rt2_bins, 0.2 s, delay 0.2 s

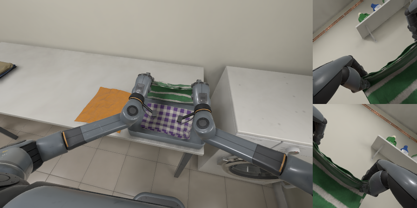R 609 -97 1007, 85 4 -53, 53 3 85, 1, tips 16 35 125, 24 52 125, 6 53 126, -13 47 121. L 623 114 1008, 84 -9 -53, -53 8 -85, 0, tips 16 -36 125, 24 -52 125, 6 -53 127, -13 -48 121. Base. Head 9 52. Camera 125 11 1465, 61 9 -78, 15 -99 0

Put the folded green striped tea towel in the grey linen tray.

0 127 128 120 129 119 128 255 128 128 128 128 128 128 128 128 128 128 128 128 127 128 120 126 119 129 255 128 128 128 128 128 128 128 128 128 128 128 128 128 128 128 128 128
